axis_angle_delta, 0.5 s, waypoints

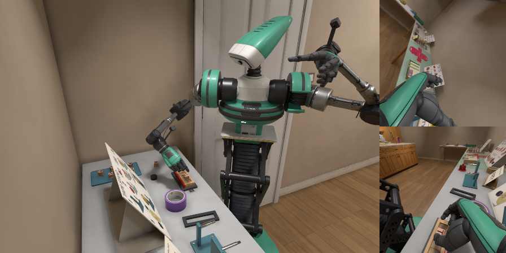R 212 -298 96, -37 43 -82, 77 64 -1, 22, tips 15 22 124, 15 73 126, 6 44 74, -10 41 66, -22 39 60. L 426 130 635, 54 -84 -9, -82 -55 18, 96, tips 15 12 123, 21 -106 124, 4 -106 125, -13 -107 122, -28 -104 102. Base. Camera 1162 -40 718, -90 -22 -38, -23 97 -1

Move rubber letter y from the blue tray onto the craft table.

right position: 0.1 -9.4 13.5; rotation: -0.01 0.06 -1.00 6.0; gripper: 2.1; thumb: 0.0 0.0 0.0; index: 0.0 -0.1 0.0; middle: 0.0 0.0 0.0; little: 0.0 0.0 0.0
left position: 0.0 0.0 0.0
base: 0.0 0.0 0.0
